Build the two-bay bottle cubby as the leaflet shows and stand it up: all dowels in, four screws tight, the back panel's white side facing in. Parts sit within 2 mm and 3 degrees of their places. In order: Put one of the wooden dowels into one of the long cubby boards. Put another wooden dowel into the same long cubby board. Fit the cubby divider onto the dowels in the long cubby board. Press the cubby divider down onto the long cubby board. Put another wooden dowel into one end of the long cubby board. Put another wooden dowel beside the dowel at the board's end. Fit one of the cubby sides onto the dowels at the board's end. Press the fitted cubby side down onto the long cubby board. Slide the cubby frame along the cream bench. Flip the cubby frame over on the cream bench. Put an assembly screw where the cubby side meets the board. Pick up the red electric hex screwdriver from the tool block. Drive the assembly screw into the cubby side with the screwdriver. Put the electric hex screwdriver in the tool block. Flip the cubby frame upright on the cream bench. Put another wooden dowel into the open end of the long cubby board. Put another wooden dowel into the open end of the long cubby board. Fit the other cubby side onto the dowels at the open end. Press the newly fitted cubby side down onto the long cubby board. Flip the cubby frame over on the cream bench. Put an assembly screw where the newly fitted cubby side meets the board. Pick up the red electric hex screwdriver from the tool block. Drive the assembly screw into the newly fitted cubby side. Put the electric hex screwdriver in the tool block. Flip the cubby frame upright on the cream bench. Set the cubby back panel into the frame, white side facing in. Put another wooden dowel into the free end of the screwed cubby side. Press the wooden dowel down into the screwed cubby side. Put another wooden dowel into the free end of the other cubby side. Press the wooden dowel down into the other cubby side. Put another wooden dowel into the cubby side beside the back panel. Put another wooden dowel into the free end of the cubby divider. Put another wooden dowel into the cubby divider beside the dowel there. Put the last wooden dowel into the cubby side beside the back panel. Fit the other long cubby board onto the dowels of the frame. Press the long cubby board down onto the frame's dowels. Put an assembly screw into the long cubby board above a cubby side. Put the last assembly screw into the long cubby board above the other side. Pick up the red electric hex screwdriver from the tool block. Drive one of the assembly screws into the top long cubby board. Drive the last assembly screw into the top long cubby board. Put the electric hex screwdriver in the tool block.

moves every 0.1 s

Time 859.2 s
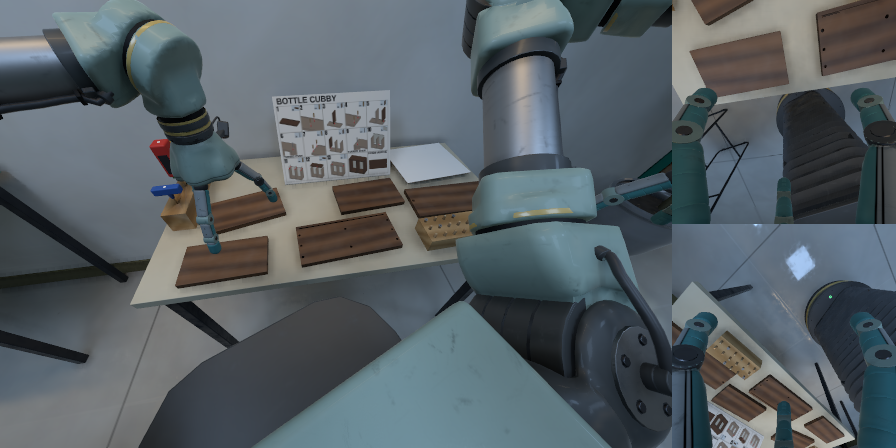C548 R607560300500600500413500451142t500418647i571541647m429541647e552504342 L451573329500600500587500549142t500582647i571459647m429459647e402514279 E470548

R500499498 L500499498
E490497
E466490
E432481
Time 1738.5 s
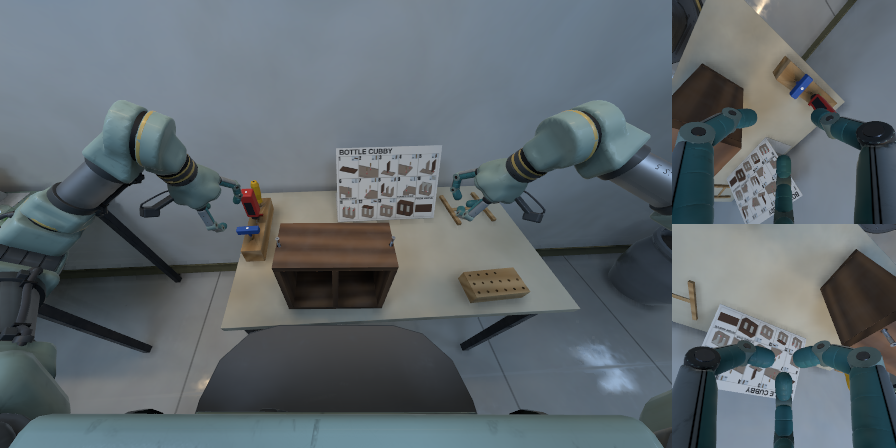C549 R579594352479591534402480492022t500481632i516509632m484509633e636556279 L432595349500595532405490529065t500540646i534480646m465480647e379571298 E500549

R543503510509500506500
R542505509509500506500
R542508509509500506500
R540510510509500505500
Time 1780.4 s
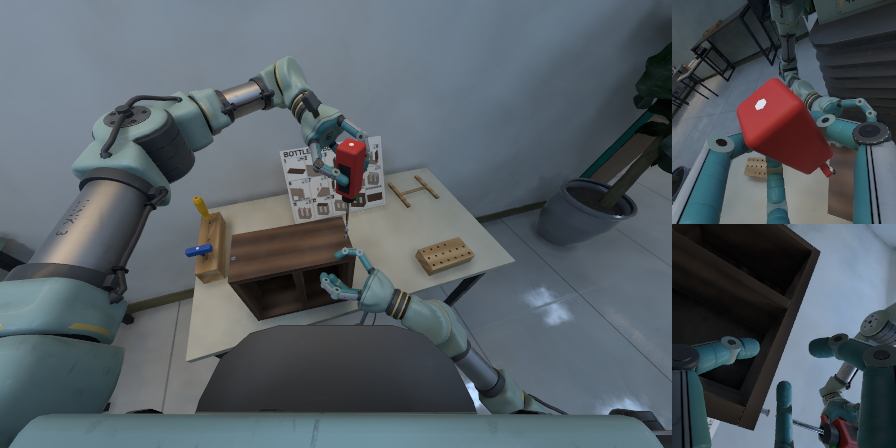C549 R498615320414499551501400499055t500464637i531518637m469518637e594632239 L511564344559543432424501435031t500536646i503483639m493483640e433541328 E500549

R487478489505497508500
R484470486506496512500
R482464484508496515500
R483459483508496517500e501498519
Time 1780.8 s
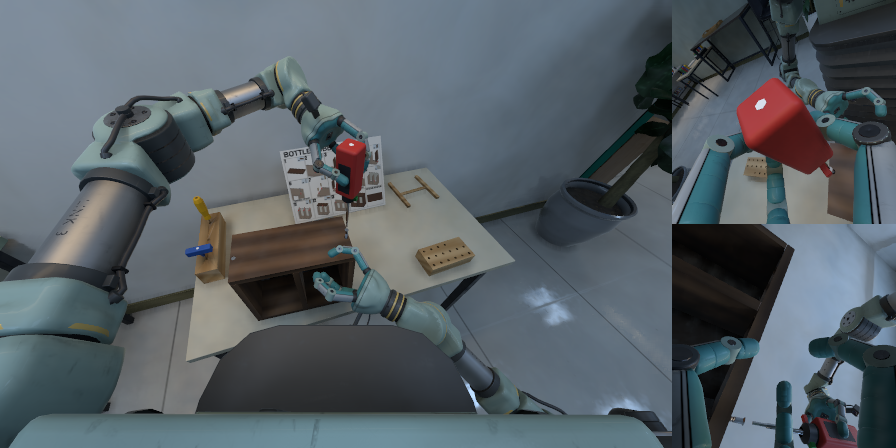C549 R493607316413486547512401493055t500464637i531518637m469518637e593633241 L511564344559543432424501435031t500536646i503483639m493483640e433541328 E500549

R484457483507498518500e500498522 Lm523525478
R486457484505500519500e500498523
R488460486502502519500e498499524
R490466489499503518500e497498524 Lm522526477
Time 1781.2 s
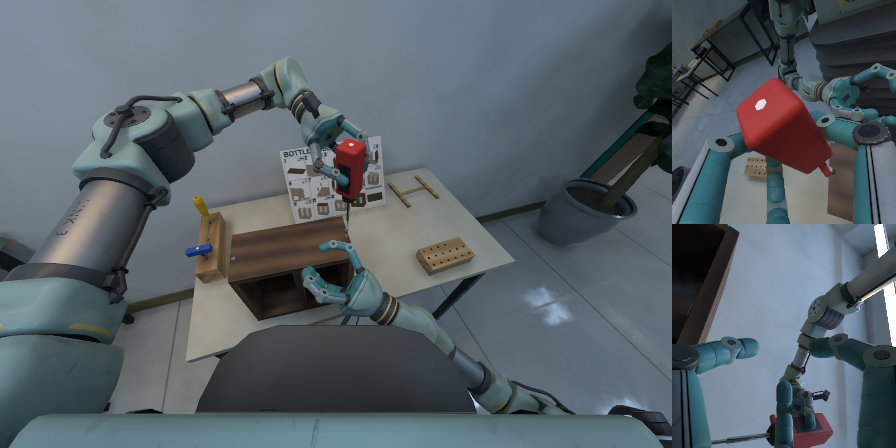C549 R489593311417466544531406487055t500464637i531518637m469518637e593633247 L511564344559543432424501435031t500536646i504483639m494483640e433541328 E500549

R492474493496505515500e497497524
R492483496493506511500e496497524
R492493498490507506500e496497522
R491504499488507501500e496497521
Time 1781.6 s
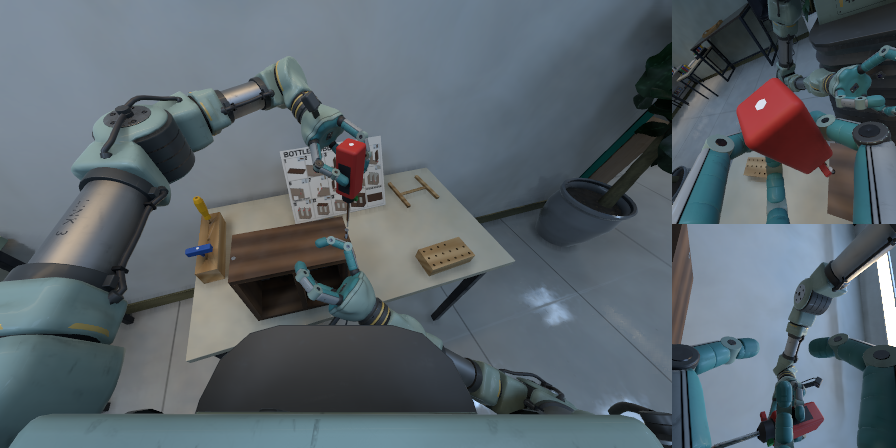C549 R487587310425458551544411490056t500464637i531518637m469518637e593632254 L511564344559543432424501435031t500536646i504483639m494483640e433541328 E500549

R489513499487507497500e496497520
R489520498487506493500e497497519
R489524496488504490500e497497517
R490526494489503489500e499496515
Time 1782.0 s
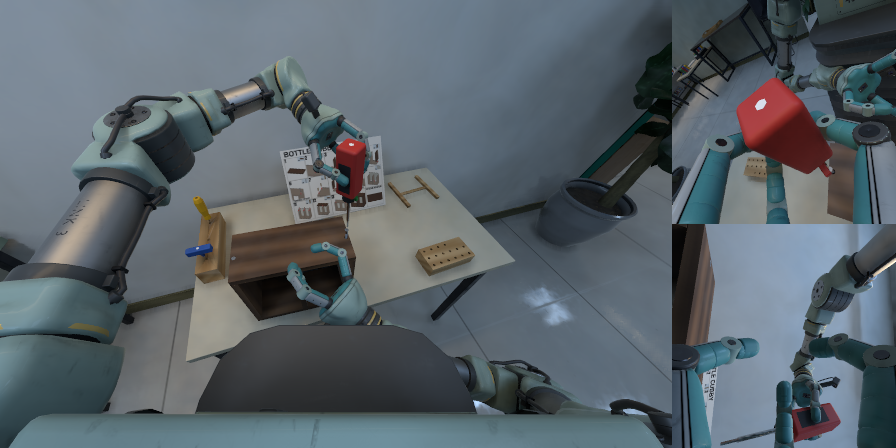C549 R484592311427469561539408500056t500464637i531518637m469518637e592631259 L511564344559543432424501435031t500536646i504483639m494483640e433541328 E500549

R491525493491502488500
R492522493493501489500
R494517494495500491500
R496511496
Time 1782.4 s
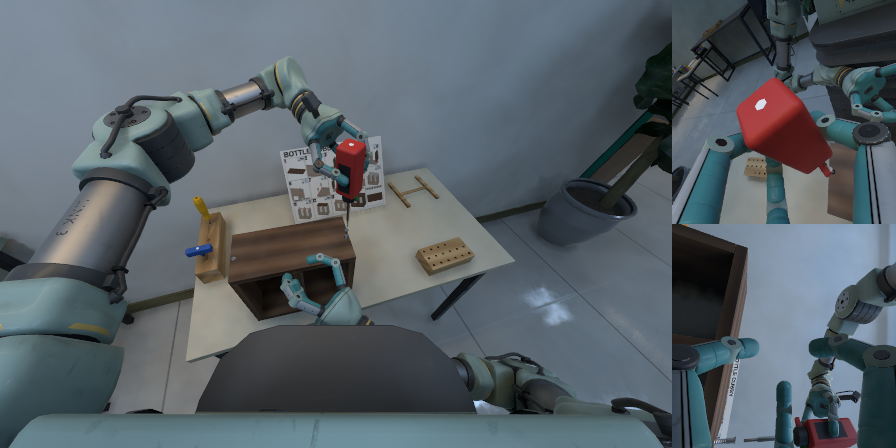C549 R481600309426483565528404507056t500464637i531518637m469518637e591630262 L511564344559543432424501435031t500536646i504483639m494483640e433541328 E500549

R498505497498500497500
hold
hold
hold
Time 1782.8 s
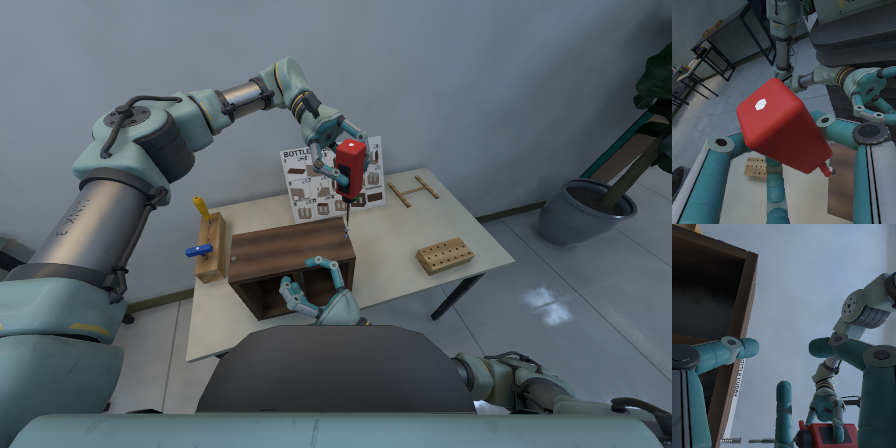C549 R481602309425486565526404509056t500464637i531518637m469518637e591630263 L511564344559543432424501435031t500536646i504483639m494483640e433541328 E500549

hold
hold
R497498498e499497512
R493497498500499499500e497493523
R489497498500498498500e494489536
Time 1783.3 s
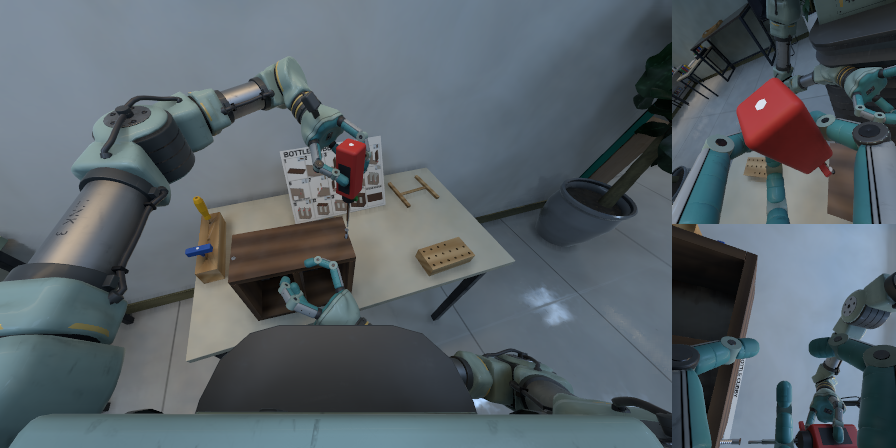C549 R480602309425486565526404509056t500464637i531518637m469518637e591630265 L511564344559543432424501435031t500536646i504483639m494483640e433541328 E500549

R486497498501498496500e492483546 Lt500459480i481526477m522525477
R486498497502498495500e491478552
R488499497503499493500e490474554
R491500498503499493500e491473550
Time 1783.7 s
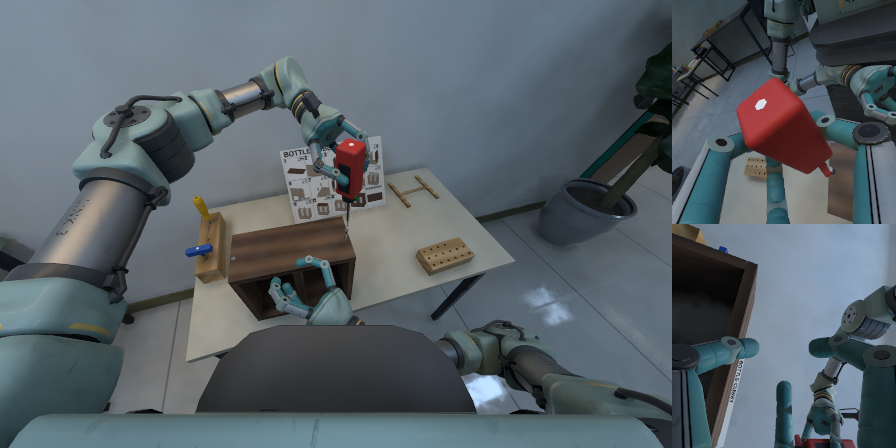C549 R476601308423489563521403509056t500464637i531518637m469518637e588624279 L511564344559543432424501435031t500536646i504483639m494483640e433541328 E500549

R495501499504499494500e493474542
R497500499503500495500e495480531
R499500499502500497500
hold
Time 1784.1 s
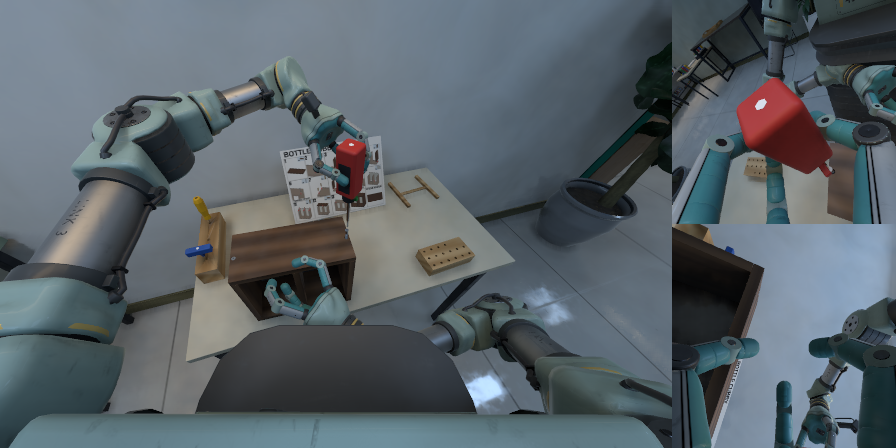C549 R474602308422491563516401505056t500464637i531518637m469518637e586618290 L511564344559543432424501435031t500536646i504483639m494483640e433541328 E500549

R500499499
hold
hold
R497502497501498497500 L500498497
R494507496502496495500 L500497497500501500500
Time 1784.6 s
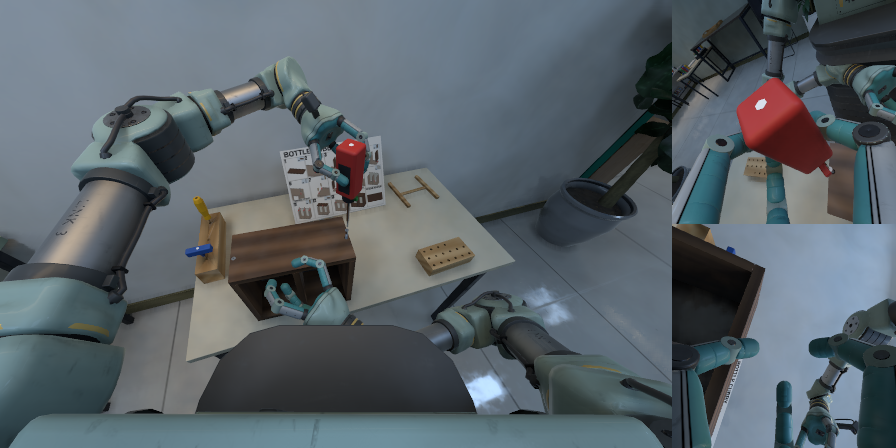C549 R474602308422492562515401505056t500464637i531518637m469518637e586617291 L511564344559543432424501435031t500536646i504483639m494483640e433541328 E500549

R489512496503495494500
R485516498503495494500
R482519501502496494500e490495512 L499498497
R481520503502496495500e488495512
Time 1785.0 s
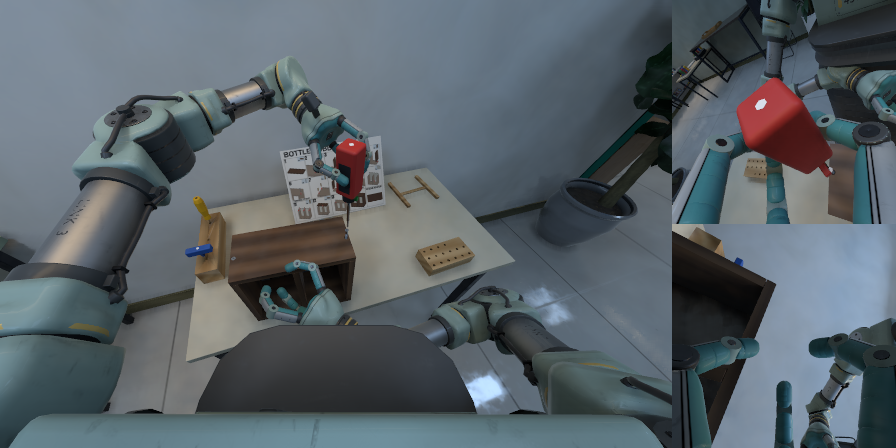C549 R470607307419495558508400503056t500464637i531518637m469518637e584616293 L511564344559543431424501436031t500536646i504483639m494483640e433541328 E500549

R480520504502496495500e487495513
R480519506502496495500
R481516508502496495500
R483512509502497496500
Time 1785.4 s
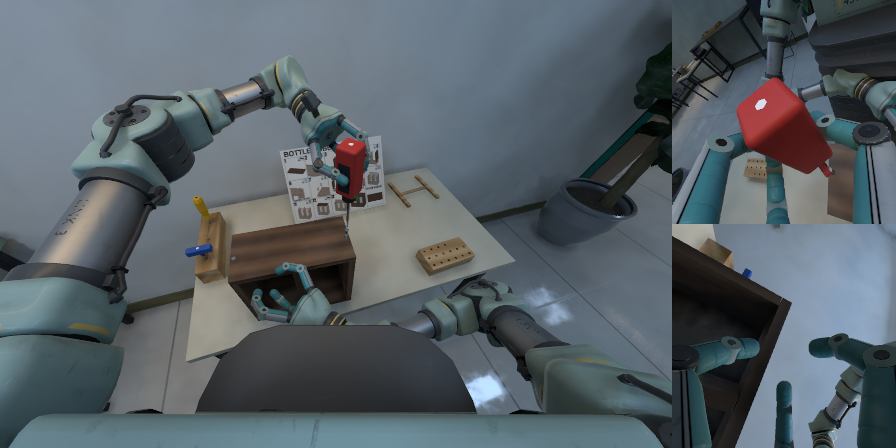C549 R464613309416498555503400501056t500464637i531518637m469518637e580615296 L511563344559543431424501436031t500536646i504483639m494483640e433541328 E500549

R488507507501498497500
R493503504 Li480525476m522526477
R497500501500499499500
hold
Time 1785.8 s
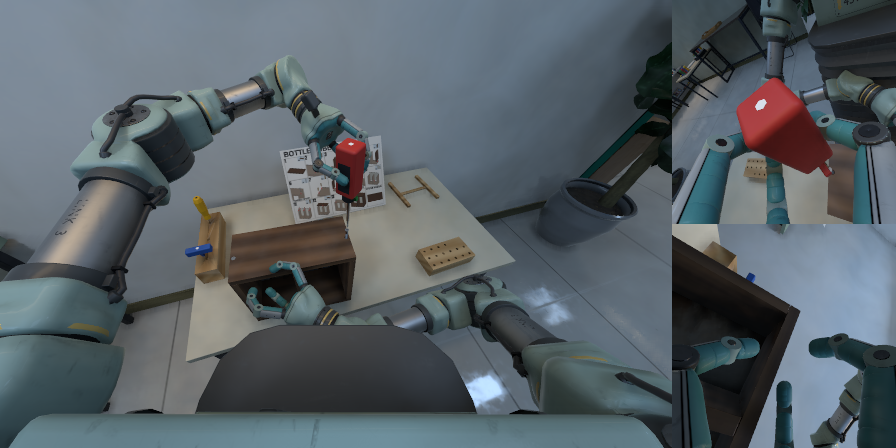C549 R461615311415500553500400500056t500464637i531518637m469518637e578614298 L511563343559543431424501436031t500536646i504483639m493483640e433541328 E500549

R500499499
hold
R500499501
R498499511 L501501498
R495498522e499487513 L501503498500500501500
